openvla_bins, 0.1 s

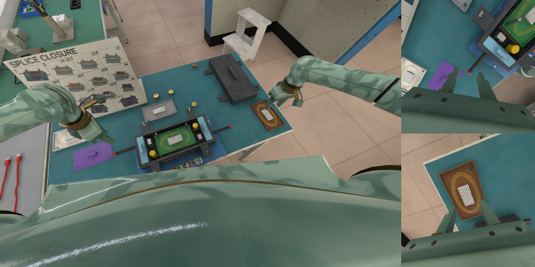R 347 -134 639, -1 40 92, -96 25 -12, 54. L -352 12 504, 1 40 92, 72 64 -28, 42. Base. Camera 614, 0 -40 -92

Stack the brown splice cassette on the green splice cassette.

129 130 133 128 126 124 125 128 128 128 128 128 128 98 128 128 128
